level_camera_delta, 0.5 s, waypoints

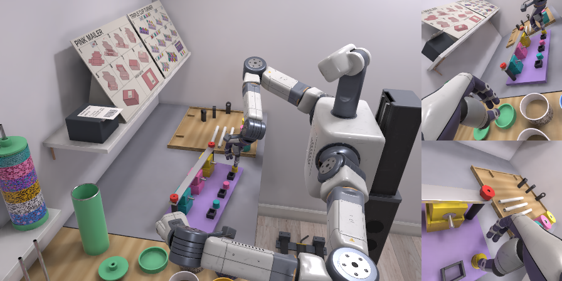R 103 799 1219, -4 100 -1, -43 -1 90, 41, tips 17 17 126, 24 73 125, 7 73 125, -10 41 66, -21 39 60. L -79 689 662, -11 94 32, 31 34 -89, 5, tips 15 -37 124, 24 -57 125, 6 -56 126, -10 -40 66, -22 -39 60. Base. Camera 861, 1 50 87, 100 -1 0

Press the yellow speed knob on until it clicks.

R510518481501500500497t499503499i500500500m500501500r500501499l500500500 L500501499500500500500t500500500i500500500m500500500r500501500l500500500 B500500501
